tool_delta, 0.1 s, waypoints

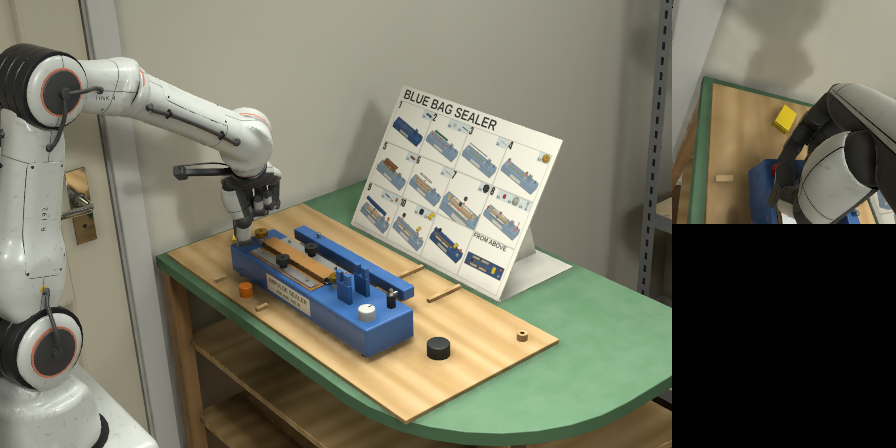R -220 883 1745, 0 100 3, -12 -3 99, 0, tips 24 57 153, 27 72 154, 9 62 93, -14 59 82, -31 58 75. Base. Camera 960, -2 44 90, 100 5 0

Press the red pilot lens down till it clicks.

R501498511501500500501t504524487i505479488m500501498r499501498l501501498 B500501500
